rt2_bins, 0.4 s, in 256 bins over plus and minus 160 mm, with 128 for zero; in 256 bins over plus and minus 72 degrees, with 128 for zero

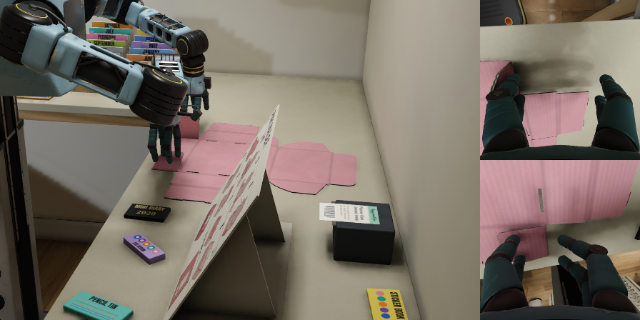R 304 18 45, -4 -16 -99, -20 -97 17, 54, tips 19 -66 130, 19 4 129, -19 4 129, -19 -66 131. L 368 335 46, 3 15 -99, 19 97 16, 112, tips 19 66 131, 19 -66 131, -19 -66 132, -19 66 131. Base. Camera 451 -1452 655, 3 92 -39, 100 -2 3

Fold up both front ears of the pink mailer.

0 128 129 124 128 128 128 130 128 128 128 128 128 128 128 128 128 128 128 128 122 98 131 128 128 128 0 128 128 128 128 128 128 128 128 128 128 128 128 128 128 128
